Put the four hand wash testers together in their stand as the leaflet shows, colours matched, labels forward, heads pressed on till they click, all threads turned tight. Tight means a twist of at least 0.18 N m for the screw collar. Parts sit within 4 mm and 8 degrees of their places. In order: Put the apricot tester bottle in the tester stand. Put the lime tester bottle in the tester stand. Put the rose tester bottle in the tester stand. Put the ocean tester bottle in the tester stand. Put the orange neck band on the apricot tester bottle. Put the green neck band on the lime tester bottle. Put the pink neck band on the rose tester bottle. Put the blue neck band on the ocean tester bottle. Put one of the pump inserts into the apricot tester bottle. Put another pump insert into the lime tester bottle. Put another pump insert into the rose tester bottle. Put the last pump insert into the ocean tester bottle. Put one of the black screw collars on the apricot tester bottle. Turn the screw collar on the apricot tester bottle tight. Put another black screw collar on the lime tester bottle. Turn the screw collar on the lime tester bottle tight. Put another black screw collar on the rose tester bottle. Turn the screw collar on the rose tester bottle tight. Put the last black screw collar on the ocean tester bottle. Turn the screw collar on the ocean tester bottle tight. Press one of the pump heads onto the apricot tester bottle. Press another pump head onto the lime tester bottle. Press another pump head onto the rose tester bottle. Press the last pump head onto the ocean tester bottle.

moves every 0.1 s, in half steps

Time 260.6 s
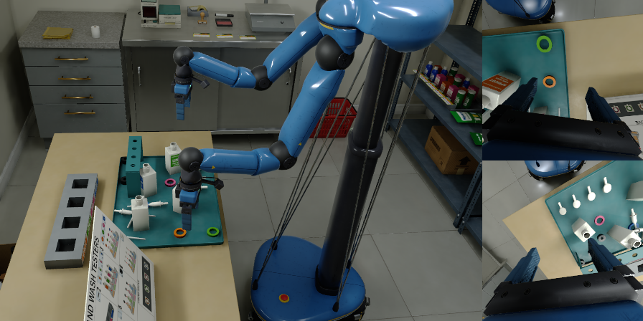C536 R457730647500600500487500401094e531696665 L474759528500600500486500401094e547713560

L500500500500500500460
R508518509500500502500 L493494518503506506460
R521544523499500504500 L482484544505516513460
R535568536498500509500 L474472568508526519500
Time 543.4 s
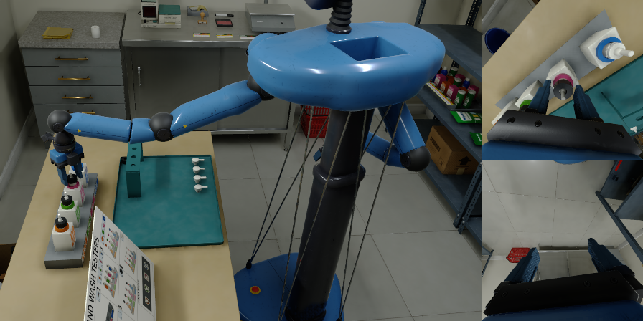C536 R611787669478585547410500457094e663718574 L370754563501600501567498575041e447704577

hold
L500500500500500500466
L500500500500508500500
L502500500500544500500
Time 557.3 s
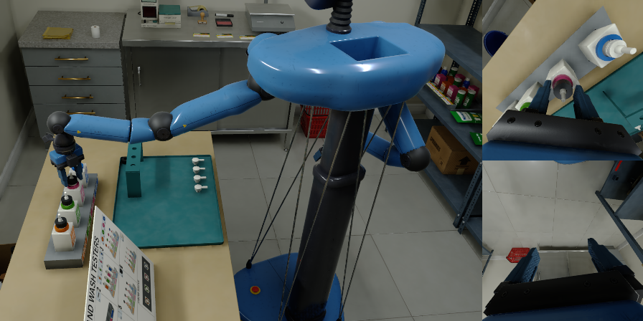C536 R611787669478585547410500457094e663718574 L370755563502600501568498573045e447703577

hold
hold
L502500500500502500460
L500500500500500500460
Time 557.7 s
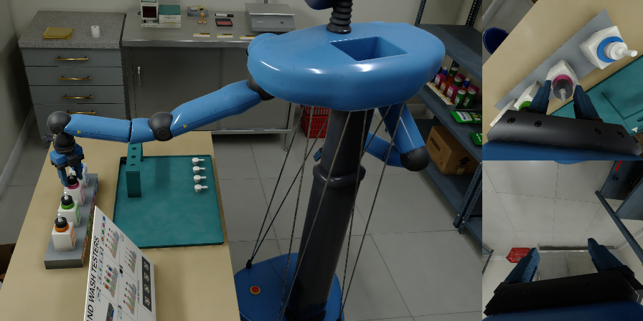C536 R611787669478585547410500457094e663718574 L370755563502600501567498574045e447703577

L500500500500500500460
hold
L500500500500500500460
hold
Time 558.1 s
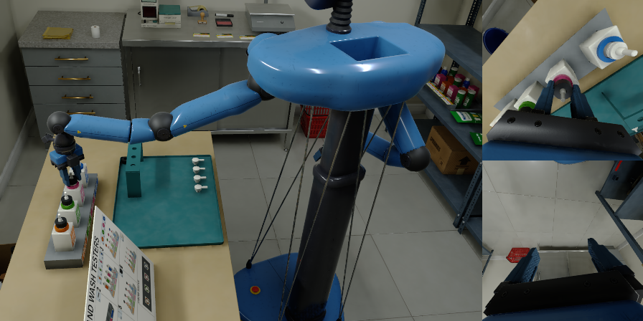C536 R611787669478585547410500457094e663718574 L370755563502600501567498574033e447703577

L500500500500506500500
L500500500500542502500
L500500500502580502500
L500500502502594502500
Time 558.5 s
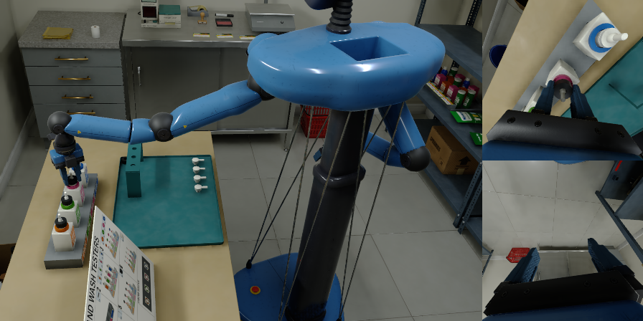C536 R611787669478585547410500457094e663718574 L370755563502600501587498549033e447703577

L500500502502596502500
L502500502502598500500
L502500502502598500500
L502500502504598499500
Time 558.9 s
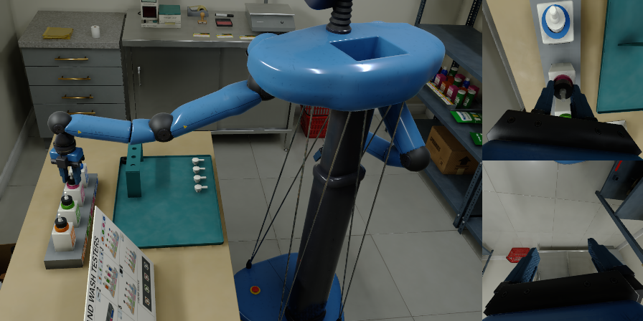C536 R611787669478585547410500457094e663718574 L370755563501600501597499477033e448704577

L502500502504598499500
L502500500502598500500
L502500500502598500500
L500500500502598500500
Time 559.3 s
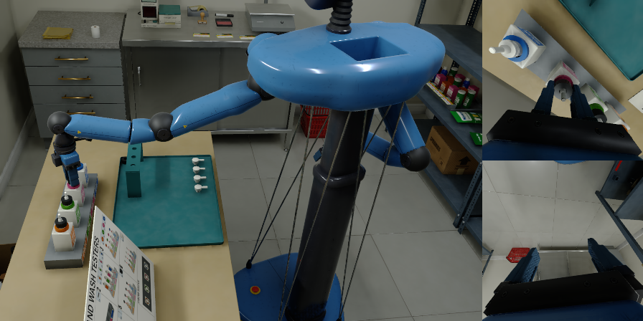C536 R611787669478585547410500457094e663718574 L370755563502600501555500416033e447703577

L500500500502598502500
L500500502502598502500
L500502502504598501500
L500502502504596499500
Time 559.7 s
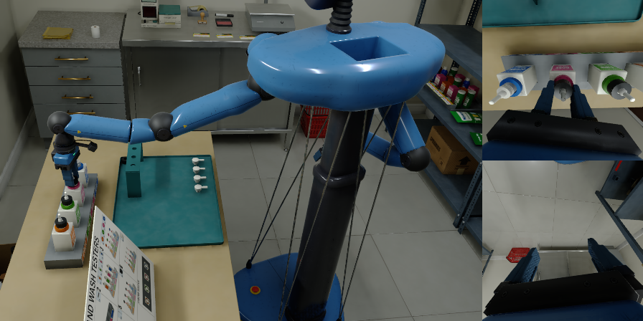C536 R611787669478585547410500457094e663718574 L370756563502600501482501402033e447703577

L500500502504596499500
L502502502504598501500
L502502502504598501500
L502500502504598499500
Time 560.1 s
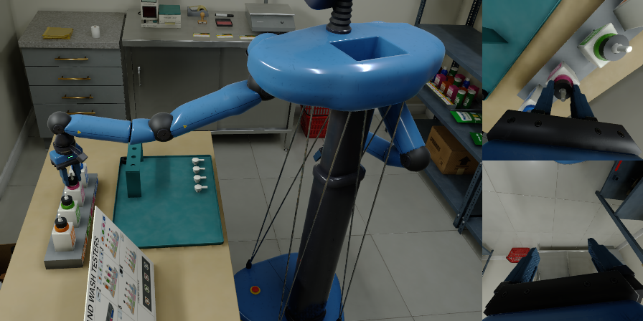C536 R611787669478585547410500457094e663718574 L370756563502600501426502433033e447704577

L502500502502596500500
L502500502502580500500
L502500502502566498500
L502500500502562498500
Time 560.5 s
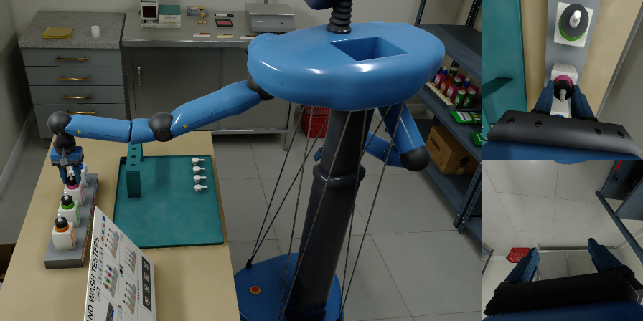C536 R611787669478585547410500457094e663718574 L370756563502600500400502498033e447703577

L502500500502558500500
L502500500502534500500
L502500502502512498500
hold
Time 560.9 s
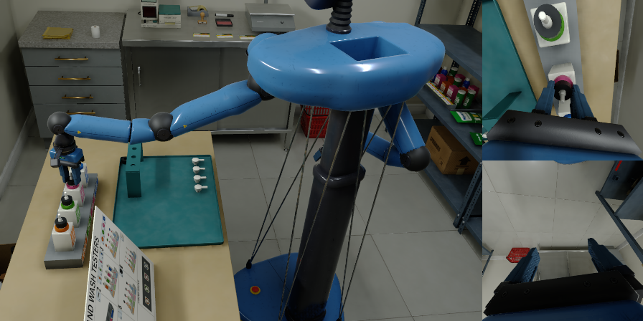C536 R611787669478585547410500457094e663718574 L370756563502600501403501523032e447703577

hold
L504500499500504498514
hold
hold
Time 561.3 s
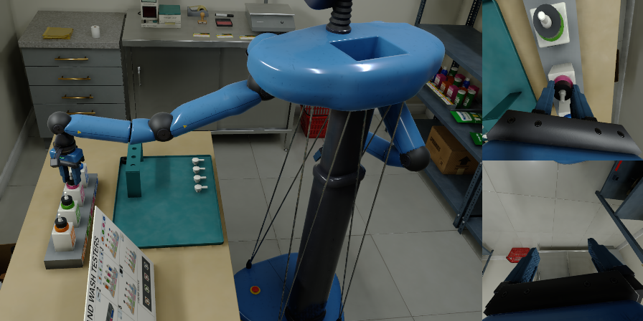C536 R611787669478585547410500457094e663718574 L370756563502600501403502524038e447704577

hold
L500498500
hold
hold
hold
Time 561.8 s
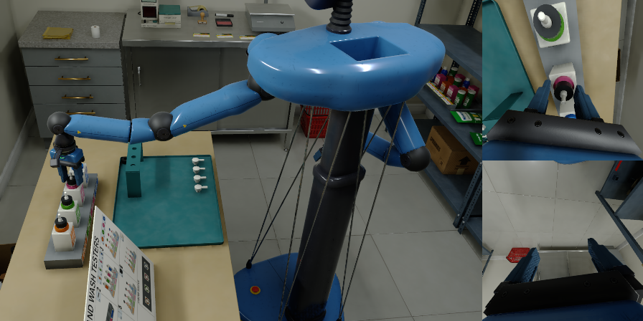C536 R611787669478585547410500457094e663718574 L370756563503600501403502525046e447703577

L500466500
L499436504502498498500
L501436538503490495500
L505452579503480495500
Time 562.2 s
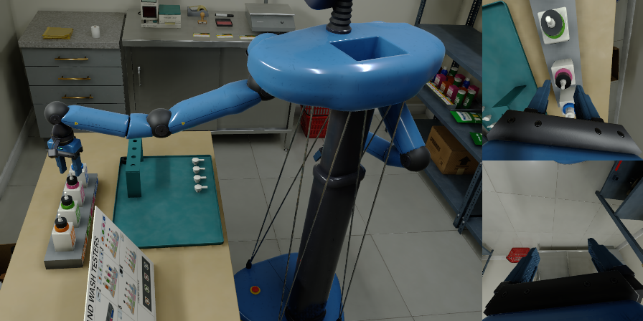C536 R611787669478585547410500457094e663718574 L370746567504600502403504522046e446700578

L502470599503466495500
L501482604505452493500
L501488593505446493500
L502492577503442495500
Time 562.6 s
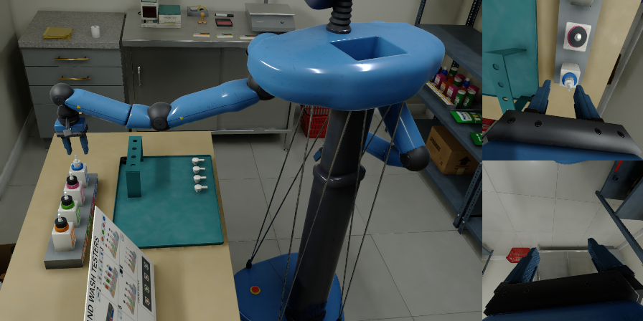C536 R611787669478585547410500457094e663718574 L371741589507600506401508489046e445700588

L504498566503440495500
L507504558503438493500
L508510553502438491500
L512516551500436490500
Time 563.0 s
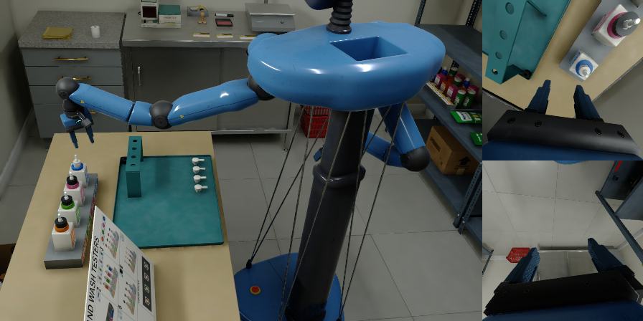C536 R611787669478585547410500457094e663718574 L372742602507599511417512445046e445702593

L515522548500436488500
L519526545498436488500
L520530543497436486500
L524532542497436484500
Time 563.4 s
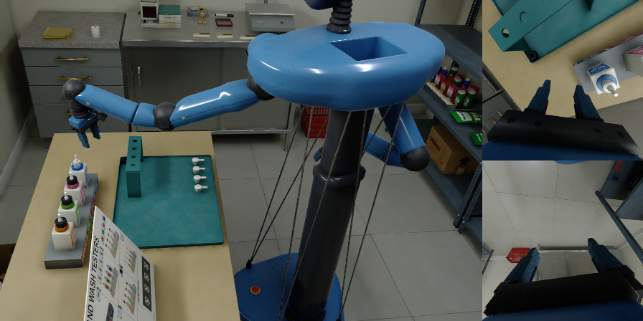C536 R611787669478585547410500457094e663718574 L376747612510598514455517412046e448706598

L531538545494438481500
L536544550492440477500
L546552559489442474500
L553554563487448472500
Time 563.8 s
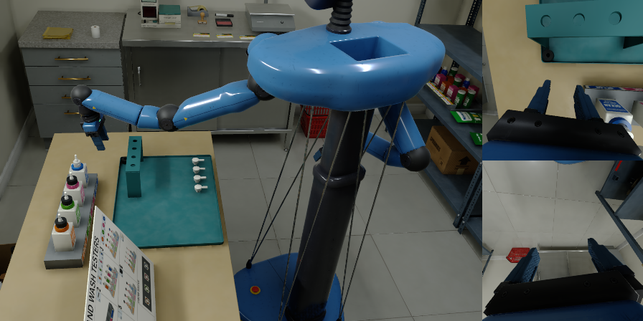C536 R611787669478585547410500457094e663718574 L384757624520597515503514401046e451710603

L555552565487460474500
L550546562488472480500
L542540549491482485500
L533534537494488489500
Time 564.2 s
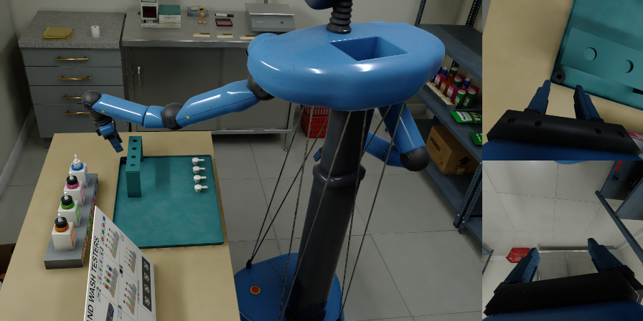C536 R611787669478585547410500457094e663718574 L395768637533594512527502404046e453713610

L522528520
L512520508500498498500
L504512501
L500506500
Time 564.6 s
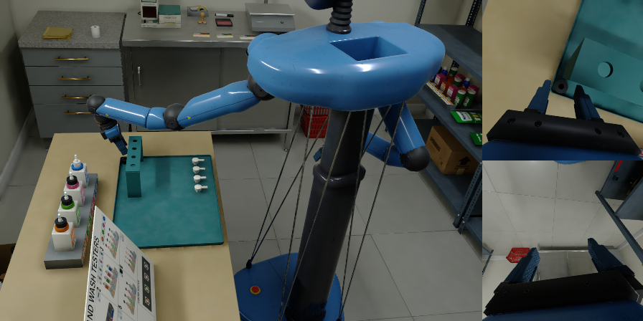C536 R611787669478585547410500457094e663718574 L398773640535593511530500405046e455714612

hold
hold
hold
L502510502
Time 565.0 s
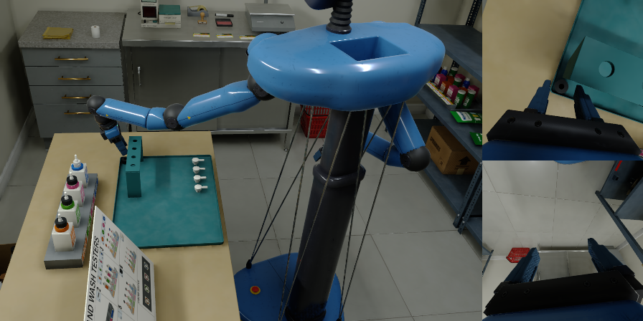C536 R611787669478585547410500457094e663718574 L398774640535593512530500405046e455714612

L507522503
L507528503
L504530501
L504526501
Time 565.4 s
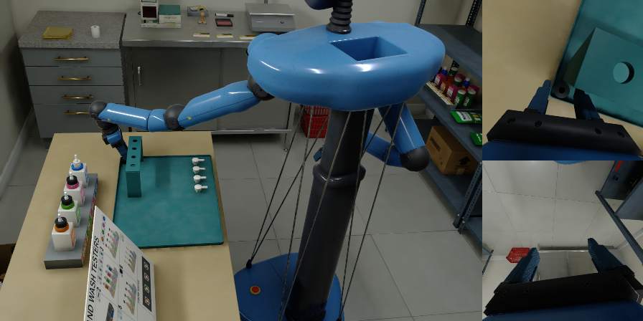C536 R611787669478585547410500457094e663718574 L400780640535593511530500405046e455715612

L504520501
L504514501
L502508500
L500504500502500498500
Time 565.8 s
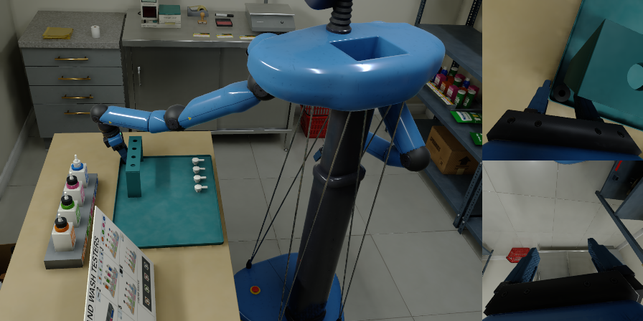C536 R611787669478585547410500457094e663718574 L400783641535593512530500405046e455715612

hold
L500500500500500500500
hold
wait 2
L500500500
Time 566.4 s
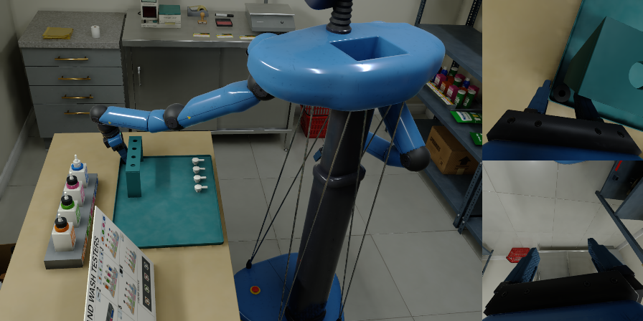C536 R611787669478585547410500457094e663718574 L400783641536593512530500405046e455714612

L500504500
L501504496498498500500
L501500494
L502500491
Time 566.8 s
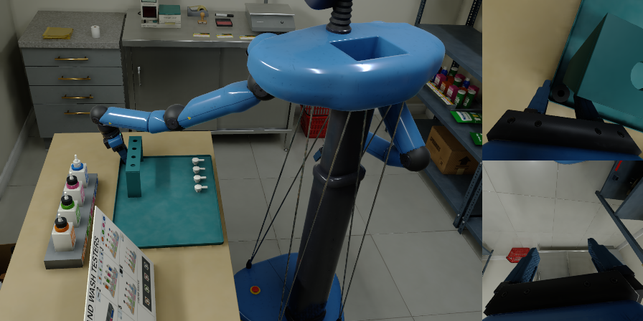C536 R611787669478585547410500457094e663718574 L400784640536593511531500405046e455715612

L502500489
L504500489
L502500489
L502500489
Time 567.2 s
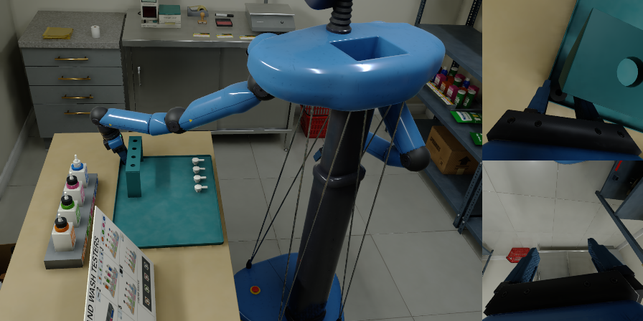C536 R611787669478585547410500457094e663718574 L401784638536593511531500405046e456717611

L502500491
L500502492
L499506492
L497508494
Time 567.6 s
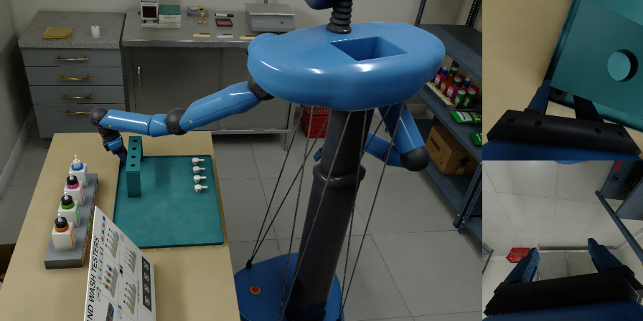C536 R611787669478585547410500457094e663718574 L401784636536593511531500405046e456717610

L498508498
L496506501
hold
L498502500
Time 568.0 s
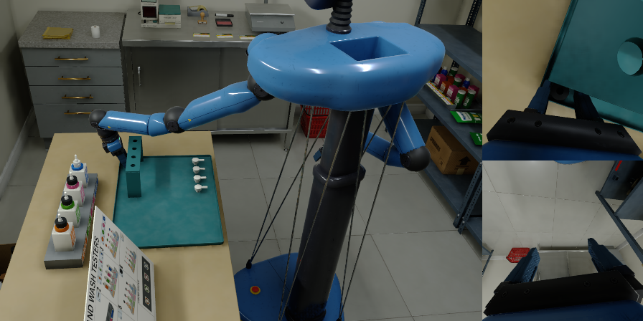C536 R611787669478585547410500457094e663718574 L400786636536593511531500405046e455716610

hold
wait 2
L500500500500500500460
L500498500500500500460
L500498500500500500460
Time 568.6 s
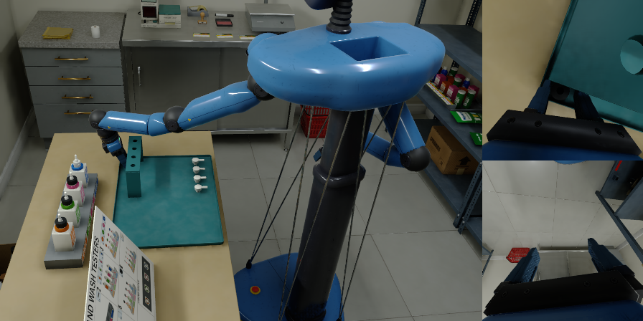C536 R611787669478585547410500457094e663718574 L400786636536593511531500405046e455715610

hold
L502500500500500500463
hold
L500500500
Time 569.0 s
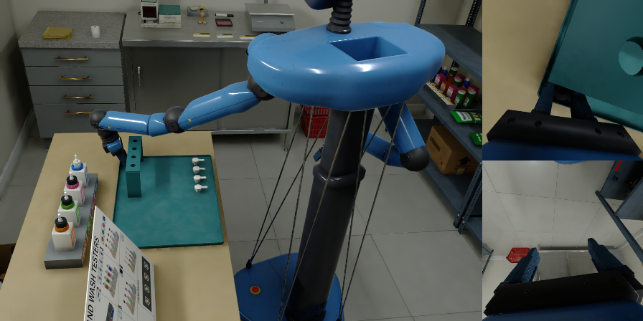C536 R611787669478585547410500457094e663718574 L400786636536593511531500405033e455716610

hold
hold
hold
hold
L498486500
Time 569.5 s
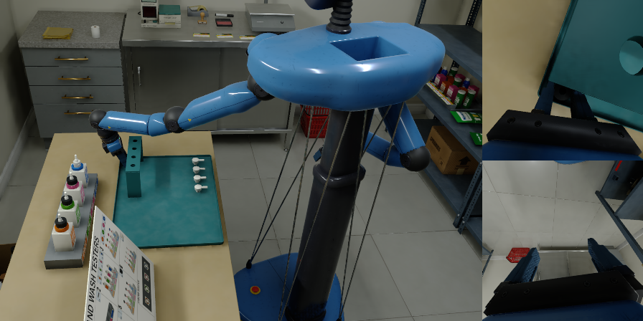C536 R611787669478585547410500457094e663718574 L400786636536593511531500405033e455716610

L496474499
L494470499
L491466498
L485462495500496500500
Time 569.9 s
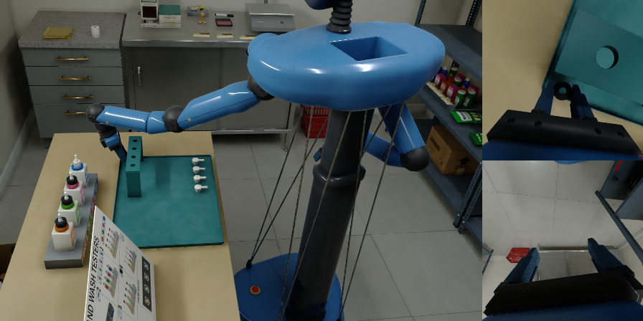C536 R611787669478585547410500457094e663718574 L398779635535593512532500405033e455715610

L479458488498490502500
L472458471493474505500
L465460454487458508500
L465462443485446509500
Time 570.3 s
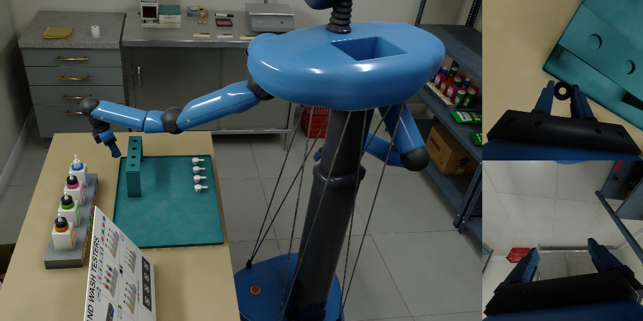C536 R611787669478585547410500457094e663718574 L391769628528595513554496416033e454715606

L467462443487440508500
L469462443489436508500
L472462446489436508500
L472462450491436508500
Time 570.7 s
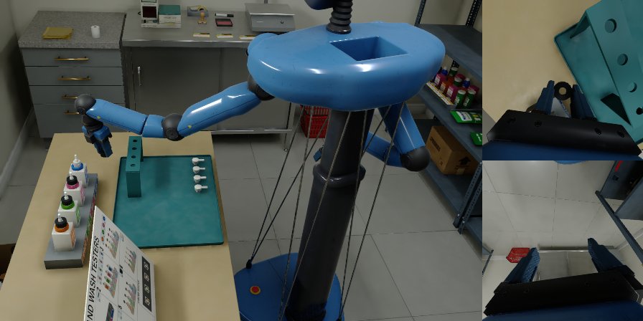C536 R611787669478585547410500457094e663718574 L384761615514598515588495452033e454717599

L475464452495436507500
L477464453497436507500
L480464457497436507500
L480466461499434504500
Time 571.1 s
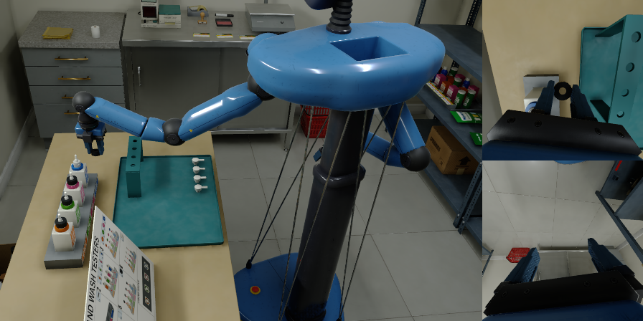C536 R611787669478585547410500457094e663718574 L380754606502599517600499494033e455719594

L483466463502434502500
L484466468506436501500
L483468475508436500500
L479468475511436502500
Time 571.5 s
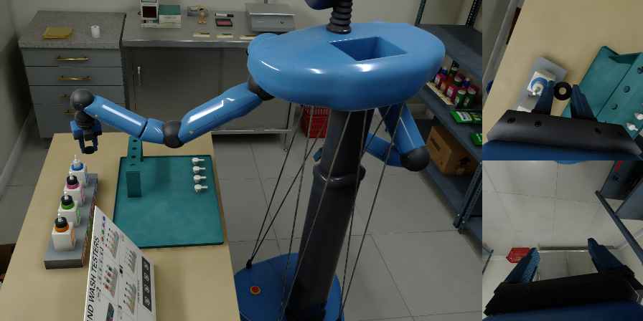C536 R611787669478585547410500457094e663718574 L375746598491598520587498549033e455718589

L475466474511438506500
L468468471510444512500
L462472472509452517500
L467484476507462515500
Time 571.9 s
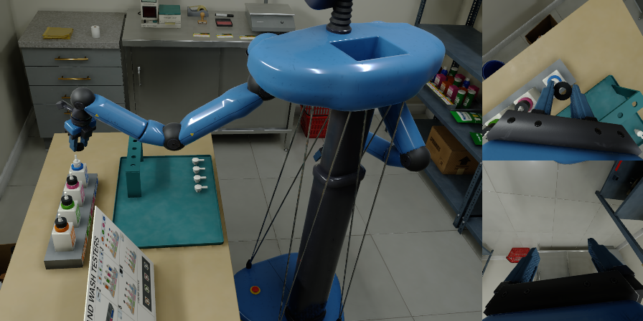C536 R611787669478585547410500457094e663718574 L368739592473594521561500579033e455718586

L476500480506472511500
L486512490503486507500
L495518497
L500514500
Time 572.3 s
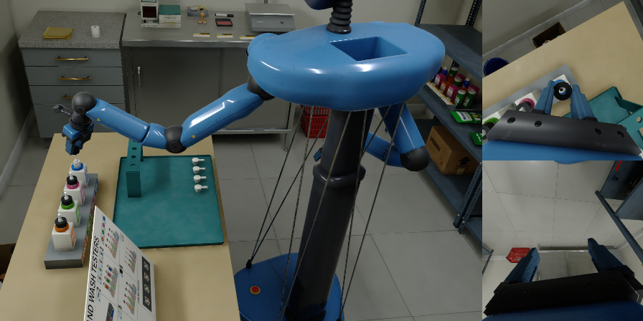C536 R611787669478585547410500457094e663718574 L365742590468592520553500585033e457721585

L500508500
hold
hold
hold
L504502499
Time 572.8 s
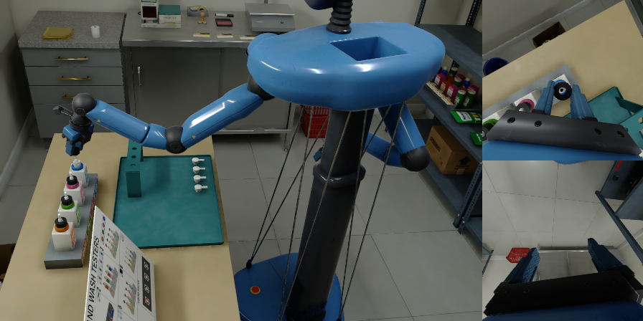C536 R611787669478585547410500457094e663718574 L365742590467592520553501585033e457721585

L506504499
L504504499
L500504500
L500512500
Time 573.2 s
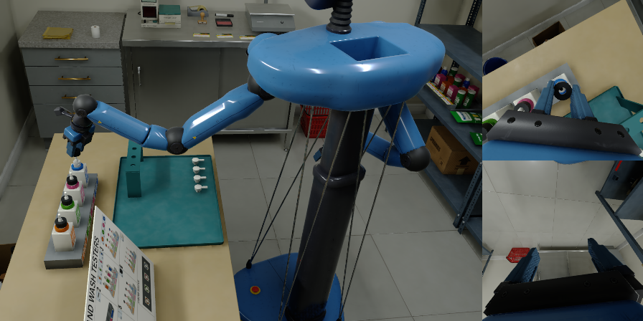C536 R611787669478585547410500457094e663718574 L366744590467592520553501585033e458722585

L500522500
L500526500
L500524500
L500520500
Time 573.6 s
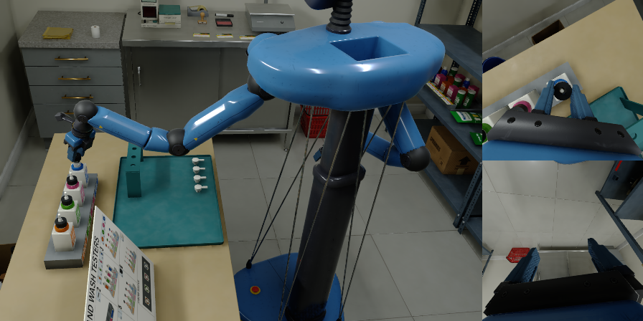C536 R611787669478585547410500457094e663718574 L366749590468593520553500585033e459723585

L500516500
L500512500
L502510500
L502508500
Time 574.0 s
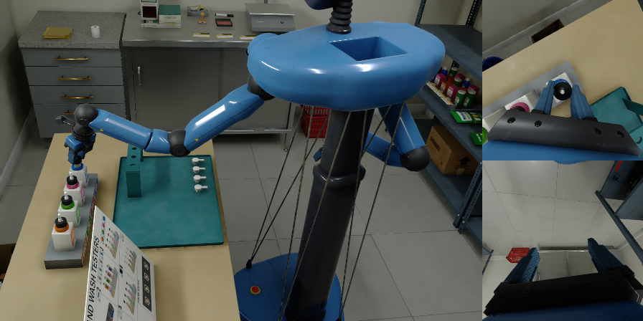C536 R611787669478585547410500457094e663718574 L366752590467592520553501585033e460724585

L500504500
L500502500
hold
hold
L500502500500500498515
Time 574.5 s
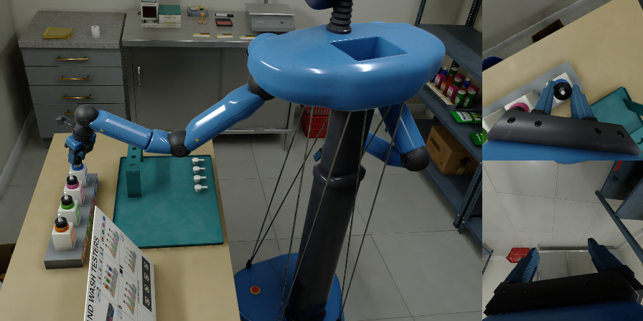C536 R611787669478585547410500457094e663718574 L366752590467592520553501585033e460725585

hold
hold
hold
hold
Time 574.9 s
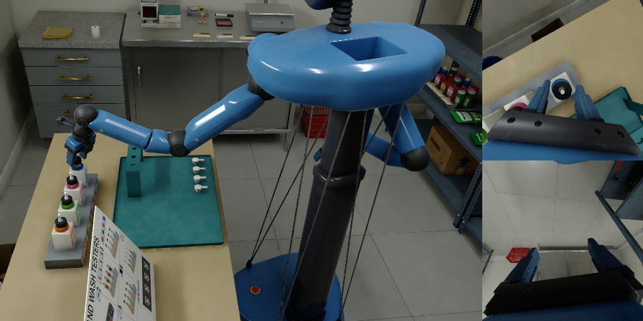C536 R611787669478585547410500457094e663718574 L366753590468593520553500585048e460724585

hold
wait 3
L500484500
L500472500
L498470500497496493500
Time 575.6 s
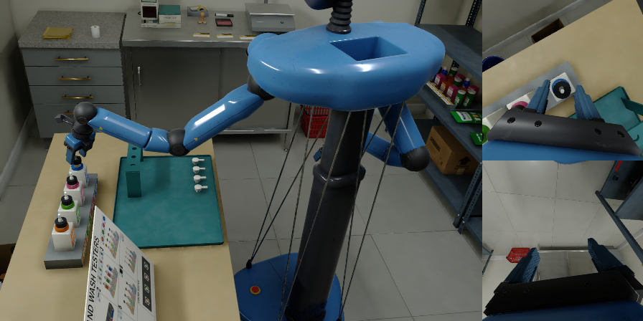C536 R611787669478585547410500457094e663718574 L366750590468593520553500585048e459724585

L496474499493492483500
L496482499489490476500
L498492500486488470500
L502496500484486468500
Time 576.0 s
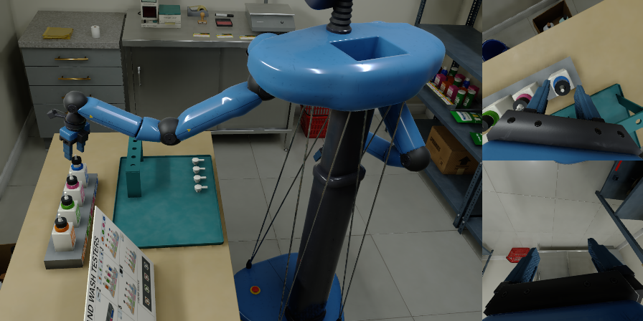C536 R611787669478585547410500457094e663718574 L365746590484598510546498589048e451712587

L506500501482488471500
L506518501486492480500
L504534501492496491500
L504532499497498496500
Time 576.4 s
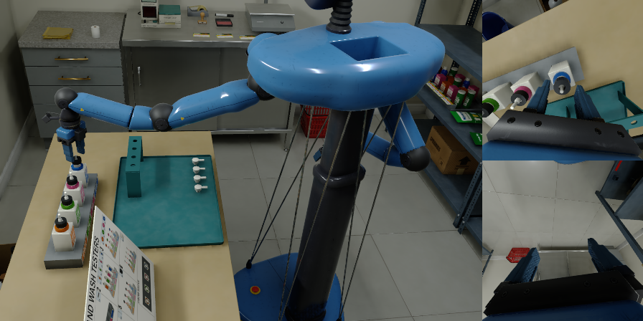C536 R611787669478585547410500457094e663718574 L366750590499600500540500592048e446703591

L502522500
L500514500
L500506500
hold
